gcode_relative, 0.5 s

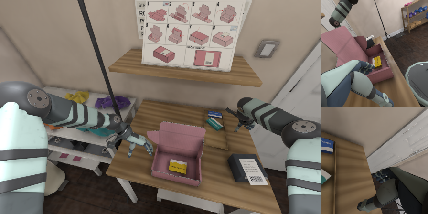R 594 -480 873, 1 1 -100, 38 -92 -1, 72, tips 13 -3 104, 18 81 106, 4 81 106, -10 82 102. L 415 95 907, -34 -4 -94, -12 99 0, 81, tips 13 11 103, 17 -89 104, 3 -89 105, -11 -90 102. Base. Head 0 42. Camera 139 -1 1456, 74 0 -67, 0 -100 0

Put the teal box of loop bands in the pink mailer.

T1 G91 G1 X-1.1 Y-0.4 Z-23.4 A0.1 B-0.3 C-0.5 S71.9
